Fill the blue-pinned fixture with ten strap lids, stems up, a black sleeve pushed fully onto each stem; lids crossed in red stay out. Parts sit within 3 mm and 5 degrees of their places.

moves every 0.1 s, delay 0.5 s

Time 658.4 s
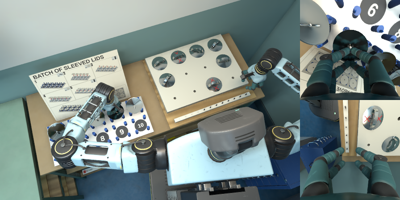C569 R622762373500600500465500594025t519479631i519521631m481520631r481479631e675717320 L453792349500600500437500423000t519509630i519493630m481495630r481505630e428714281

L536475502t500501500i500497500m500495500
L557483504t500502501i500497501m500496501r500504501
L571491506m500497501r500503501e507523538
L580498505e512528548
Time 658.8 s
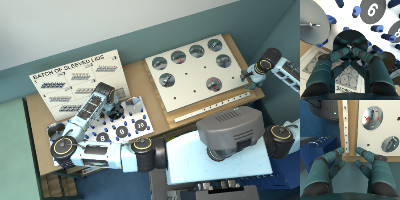C569 R622762374500600500465500594025t519479631i519521631m481520631r481479631e675717320 L452790350500600500437500423007t519513630i519489630m481491630r481509630e428713280

L583500505i500499500
L585501503m500499500
L585501502
L585502501
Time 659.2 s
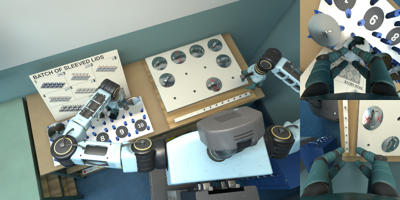C569 R622762374500600500465500594025t519479631i519521631m481520631r481479631e675717320 L464783351500600500437500423012t519514631i519486631m481487630r481513631e429716286

L585502501
L585502500e554526556
L585501500e560522552
L585501499e565518547
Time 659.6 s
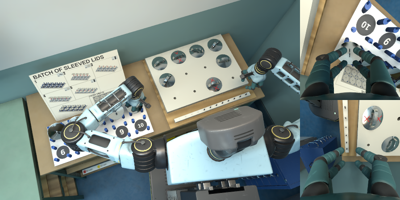C569 R622762374500600500465500594025t519479631i519521631m481520631r481479631e675717320 L491783353500600500437499423013t519515631i519485631m481485631r481515631e435727304

L585502499e570515541
L585502499e573511535
L584502499
L582505498
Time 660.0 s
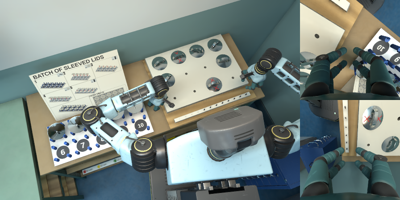C569 R622762374500600500465500594025t519479631i519521631m481520631r481479631e675717320 L518784353499600499437499423014t519515631i519485631m481485631r481515631e452736322

L577510499
L559519499
L537526499
L517523499
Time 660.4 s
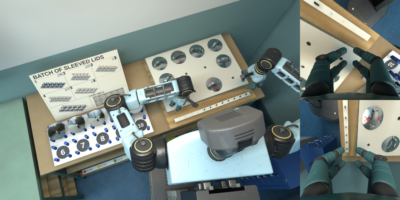C569 R622762374500600500465500594025t519479631i519521631m481520631r481479631e675717319 L545785354499600499437499423014t519515631i519485631m481485631r481515631e475740335

hold
hold
hold
hold
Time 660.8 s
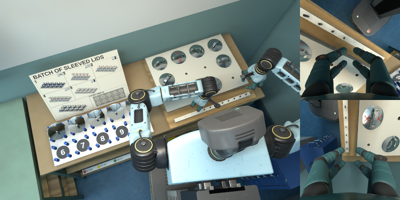C569 R622762374500600500465500594025t519479631i519521631m481520631r481479631e675717320 L568789354499600499437499422014t519515631i519485631m481485631r481515631e495742338

hold
hold
L498500499
L497500499
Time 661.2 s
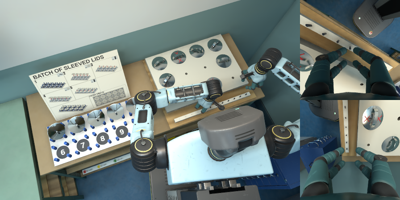C569 R622762374500600500465500594025t519479631i519521631m481520631r481479631e675717320 L571794354500600500437500423014t519515631i519485631m481485631r481515631e496743337

hold
hold
hold
hold
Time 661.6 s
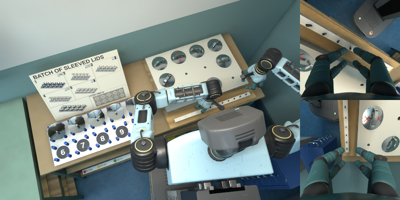C569 R622762374500600500465500594025t519479631i519521631m481520631r481479631e675717320 L571794354500600500437500423014t519515631i519485631m481485631r481515631e496743337

L499504499
L499508499
L499511499
L500510499
L500507499
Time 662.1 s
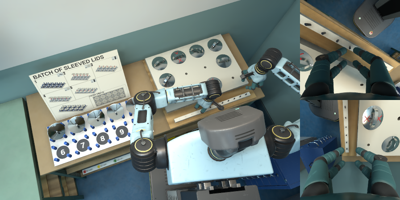C569 R622762374500600500465500594025t519479631i519521631m481520631r481479631e675717320 L571794354500600500437500423014t519515631i519485631m481485631r481515631e496743337

hold
hold
hold
hold
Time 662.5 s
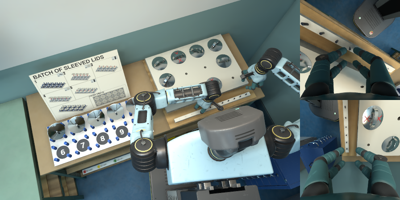C569 R622762374500600500465500594025t519479631i519521631m481520631r481479631e675717320 L570797354500600500437500423014t519515631i519485631m481485631r481515631e496744337

Lt500495500i500505500m500505500r500495500
hold
Lt500494500r500495500
Lt500494500i500505500m500505500r500495500
Lt500494500i500505500m500505500r500495500
Lt500500499i500499500m500505500r500495500
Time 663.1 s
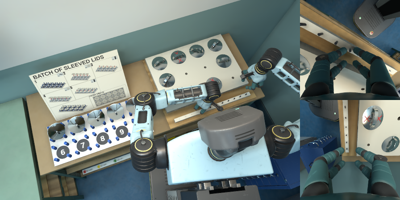C569 R622762374500600500465500594025t519479631i519521631m481520631r481479631e675717320 L571798354500600500437500423013t519515631i519485631m481485631r481515631e496744336

Lt500497499i500503499m500501500r500498500
Lt500492496i500510495m500507496r500492496
Lt500488495i500518492m500514492r500485492
Lt500486493i500521489m500518490r500482489
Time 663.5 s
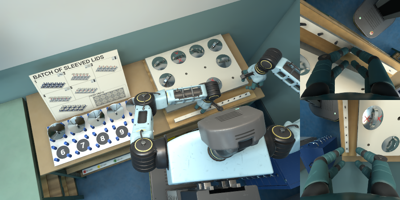C569 R622762374500600500465500594025t519479631i519521631m481520631r481479631e675717320 L571798354500600500437500423003t519508632i519490631m481491631r481508631e496744336

hold
Li500520490
hold
hold
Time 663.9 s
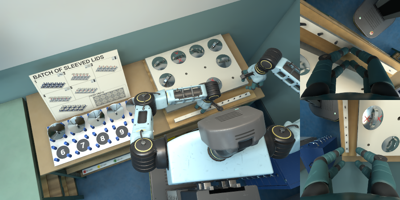C569 R622762374500600500465500594025t519479631i519521631m481520631r481479631e675717320 L571798354500600500437500423001t519507631i519490631m481493631r481506631e496744336

L499496499
L499491499
L499483499
L497475499
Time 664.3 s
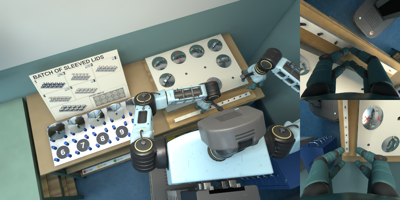C569 R622762374500600500465500594025t519479631i519521631m481520631r481479631e675717320 L571798354500600500437500423000t519507631i519491631m481494630r481505630e496744336

L484468500
L467465501
L446472502e451489500
L430483502
L419492503
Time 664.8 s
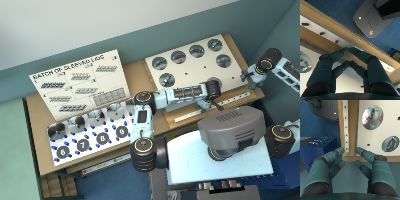C569 R622762374500600500465500594025t519479631i519521631m481520631r481479631e675717320 L571794354500600500437500423000t519507631i519491631m481494630r481505630e496743337

L415497503
L414498503
L414499503
L414499503
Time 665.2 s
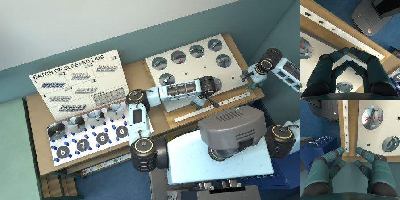C569 R622762374500600500465500594025t519479631i519521631m481520631r481479631e675717320 L557784355501600501437501423000t519507631i519491631m481494630r481505630e483740337

L413499503
L413498503
L413498503
L415498503
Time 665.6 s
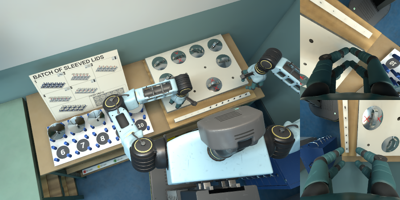C569 R622762374500600500465500594025t519479631i519521631m481520631r481479631e675717319 L531783356501600501437501423000t519507631i519491631m481494630r481505630e459738328

L418499502
L432503502
L449507501
L470507500
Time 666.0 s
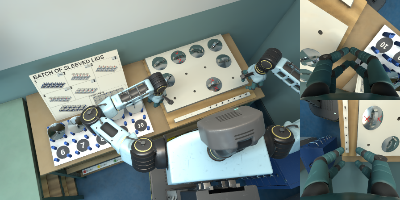C569 R622762374500600500465500594025t519479631i519521631m481520631r481479631e675717319 L503783357501600500437501423000t519507631i519491631m481494630r481505630e441731312

L485505500
hold
hold
hold
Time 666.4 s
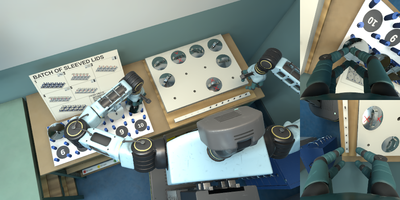C569 R622762374500600500465500594025t519479631i519521631m481520631r481479631e675717319 L480784358501600500437500423000t519507631i519491631m481494630r481505630e433724298

hold
hold
hold
L502499499
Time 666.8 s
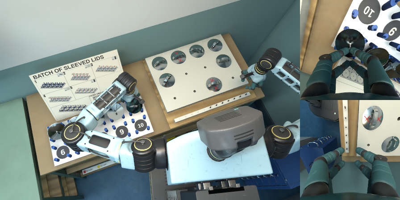C569 R622762374500600500465500594025t519479631i519521631m481520631r481479631e675717319 L477785358500600500437500423000t519507631i519491631m481494630r481505630e432723296

hold
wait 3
L500503498
L499507497
L499509497
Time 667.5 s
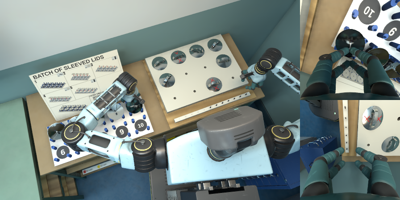C569 R622762374500600500465500594025t519479631i519521631m481520631r481479631e675717319 L477785358500600500437500423000t519507631i519491631m481494630r481505630e432723297

L499509498
L499507499t500488494i500521489
L500504499
hold
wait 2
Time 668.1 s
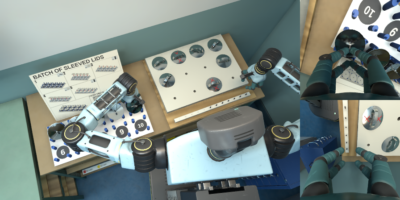C569 R622762374500600500465500594025t519479631i519521631m481520631r481479631e675717319 L477787358500600500437500423000t519507631i519491631m481494630r481505630e432724296

L500502499t500481490i500530481m500525484r500475484
L500505499t499476486i500536473m500532476r500468476
L500507499t499476485i500537472r500468475e500499502
L500507499m500532476
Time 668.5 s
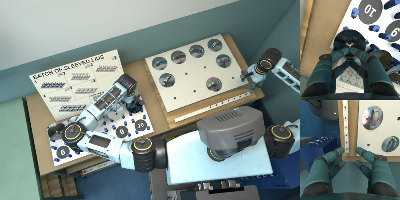C569 R622762374500600500465500594025t519479631i519521631m481520631r481479631e675717319 L477789358500600500437500423000t519507631i519491631m481494630r481505630e432724296

L500507499t500476485i500536473r500468475
L499507500
L499508500
L499509500
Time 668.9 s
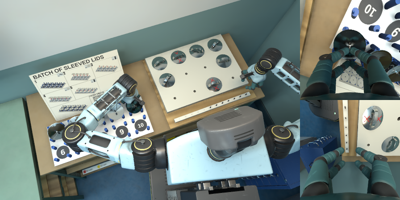C569 R622762374500600500465500594025t519479631i519521631m481520631r481479631e675717319 L477790358500600500437500423000t519506631i519492631m481495630r481504630e432724296

hold
hold
L499507499
hold
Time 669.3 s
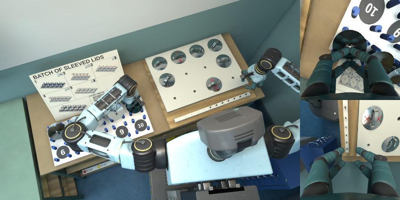C569 R622762373500600500465500594025t519479631i519521631m481520631r481479631e675717320 L477791358500600500437500423000t518506630i519492631m481495630r481504630e432724297

Lt500475484i500535475
hold
L499505499t500487494i500519490m500518490r500482490
L499503499t500500501i500501500m500501500r500501500
L500500499t500502500i500498500m500498500r500502500
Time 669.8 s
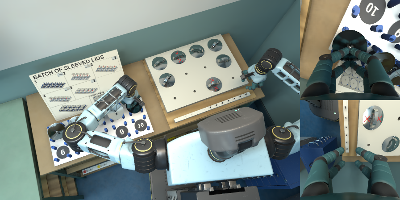C569 R622762373500600500465500594025t519479631i519521631m481520631r481479631e675718320 L477792358501600500437500423000t518506630i519492630m481495630r481504630e432724297

L500497499t500504500i500497500m500496500r500504500
L500486498t500506500i500494500m500494500r500506500
L500472498t500507500i500493500m500494500r500506500
L500463499t500504500i500497500r500506500
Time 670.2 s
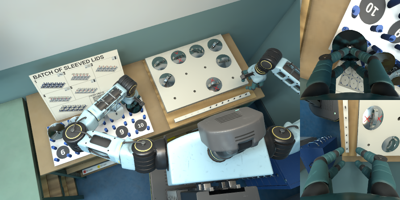C569 R622762374500600500465500594025t519479631i519521631m481520631r481479631e675718320 L477792358501600500437500423000t518507631i519491631m481494630r481505630e432724297

L500463499m500497500
L499472500m500498500
Lm500498500
Lm500499501r500501501
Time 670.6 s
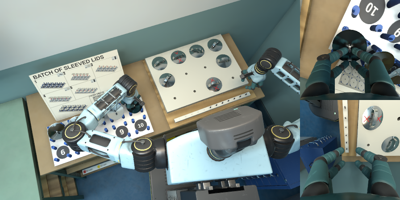C569 R622762374500600500465500594025t519479631i519521631m481520631r481479631e675717319 L477789358500600500437500423012t518513631i519486631m481489630r481511631e432723297

L500497499
hold
hold
B500500501
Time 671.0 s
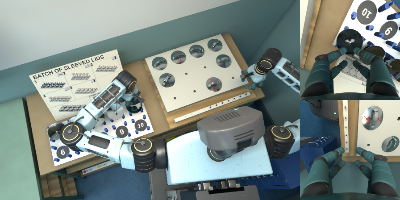C569 R622762374500600500465500594025t519479631i519521631m481520631r481479631e675717320 L476779358500600500437500423014t518515631i519485631m481486630r481515630e431721296

B500499507
B500499518
B500498532
B500497545
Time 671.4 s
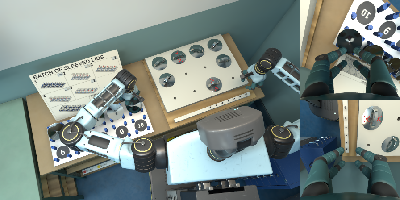C569 R622762374500600500465500594025t519479631i519521631m481520631r481479631e675717320 L476778358500600500437500423014t518515631i519485631m481485631r481516631e431721296

B501495556
B501495564
B501494571
B501494576
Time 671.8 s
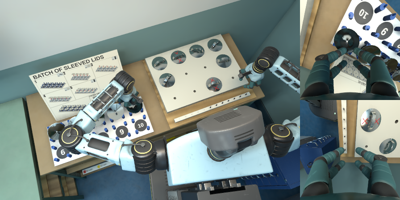C569 R617762377500600500460500592025t519479631i519521631m481520631r481479631e673717325 L473778354500600500441500420014t518515631i519485631m481485631r481516631e430721290

B501494577
B501495576
B500495573
B500495567
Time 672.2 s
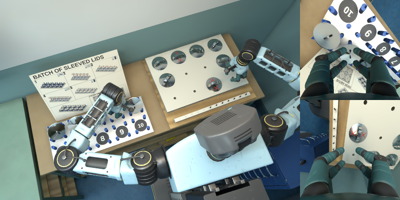C569 R598762387500600500444500583025t519479631i519521631m481520631r481479631e662717346 L460779338500600500456500410014t518515631i519485631m481485631r481516631e430721267

B500495558
B501496548
B501497536
B500498523
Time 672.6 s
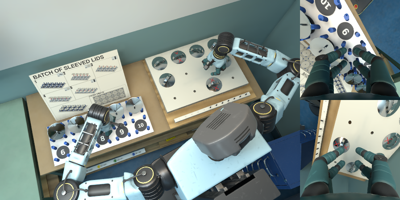C569 R572762393500600500427500568025t519479631i519521631m481520631r481479631e644717368 L449779315500600500478500403014t518515631i519485631m481485631r481516631e436721239

B500499510
hold
hold
hold
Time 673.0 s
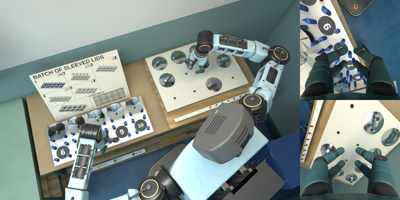C569 R555762395500600500418500557025t519479631i519521631m481520631r481479631e630717381 L444778299500600500492500400014t518515631i519485631m481485631r481516631e443721222

hold
hold
R490506499 Lt500506501i500494501m500493500r500506500
R478513499 Lt500518501i500482501m500482500r500518500
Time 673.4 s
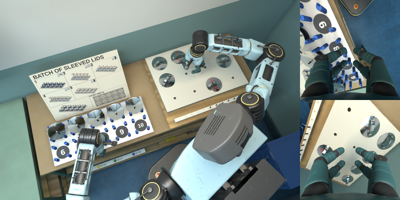C569 R553762395500600500417500555025t519479631i519521631m481520631r481479631e628717382 L444778297500600500494500400014t518515631i519485631m481485631r481516631e444721220

R460523498 Lt500529500i500471500m500471500r500529500
R446531498 Lt500530500i500469500m500469500r500531500
R438537497 Lt500521499r500522499
R438539497
R453539497501499501500
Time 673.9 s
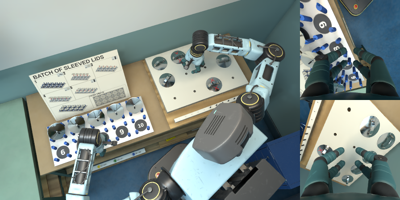C569 R552763395500600500417500555025t519479631i519521631m481520631r481479631e626719383 L444778297500600500494500400020t518518631i519482631m481482631r481518632e444721221

R470535497
R486525498
R495514499
hold
